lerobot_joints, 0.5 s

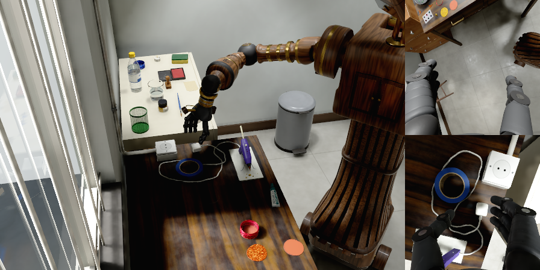R joints 3 74 101 -117 82 -54, 510 -586 875, 27 -15 -95, -43 -90 2, 68, tips 0 -44 145, 23 42 147, 0 42 147, -23 42 146. L joints 34 92 126 -72 93 -122, 421 377 1141, 36 -18 -91, -89 -34 -28, 126, tips 0 76 145, 23 -74 147, 0 -74 147, -23 -74 147. Torso joints 653. Camera 1631 258 1953, -64 -46 -61, -57 82 -2
{"right_j1.pos": 3.1, "right_j2.pos": 74.1, "right_j3.pos": 100.7, "right_j4.pos": -116.6, "right_j5.pos": 82.1, "right_j6.pos": -54.3, "right_grip.pos": 54, "right_thumb_x.pos": 0.0, "right_thumb_y.pos": -43.8, "right_thumb_z.pos": 144.8, "right_index_x.pos": 23.0, "right_index_y.pos": 42.0, "right_index_z.pos": 146.6, "right_middle_x.pos": 0.0, "right_middle_y.pos": 42.3, "right_middle_z.pos": 146.8, "right_ring_x.pos": -23.0, "right_ring_y.pos": 42.0, "right_ring_z.pos": 146.2, "left_j1.pos": 34.4, "left_j2.pos": 91.8, "left_j3.pos": 125.8, "left_j4.pos": -72.4, "left_j5.pos": 93.0, "left_j6.pos": -122.2, "left_grip.pos": 100, "left_thumb_x.pos": 0.0, "left_thumb_y.pos": 75.7, "left_thumb_z.pos": 144.9, "left_index_x.pos": 23.0, "left_index_y.pos": -74.1, "left_index_z.pos": 146.5, "left_middle_x.pos": 0.0, "left_middle_y.pos": -74.1, "left_middle_z.pos": 146.5, "left_ring_x.pos": -23.0, "left_ring_y.pos": -74.1, "left_ring_z.pos": 146.5, "t1.pos": 653.2}

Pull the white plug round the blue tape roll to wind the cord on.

{"right_j1.pos": 7.6, "right_j2.pos": 72.1, "right_j3.pos": 95.4, "right_j4.pos": -115.2, "right_j5.pos": 91.7, "right_j6.pos": -41.6, "right_grip.pos": 55, "right_thumb_x.pos": 0.0, "right_thumb_y.pos": -44.2, "right_thumb_z.pos": 144.5, "right_index_x.pos": 23.0, "right_index_y.pos": 42.4, "right_index_z.pos": 146.6, "right_middle_x.pos": 0.0, "right_middle_y.pos": 42.6, "right_middle_z.pos": 146.5, "right_ring_x.pos": -23.0, "right_ring_y.pos": 42.3, "right_ring_z.pos": 146.0, "left_j1.pos": 34.4, "left_j2.pos": 91.7, "left_j3.pos": 125.8, "left_j4.pos": -72.5, "left_j5.pos": 93.0, "left_j6.pos": -122.2, "left_grip.pos": 100, "left_thumb_x.pos": 0.0, "left_thumb_y.pos": 75.8, "left_thumb_z.pos": 144.9, "left_index_x.pos": 23.0, "left_index_y.pos": -74.1, "left_index_z.pos": 146.5, "left_middle_x.pos": 0.0, "left_middle_y.pos": -74.1, "left_middle_z.pos": 146.5, "left_ring_x.pos": -23.0, "left_ring_y.pos": -74.1, "left_ring_z.pos": 146.5, "t1.pos": 653.1}
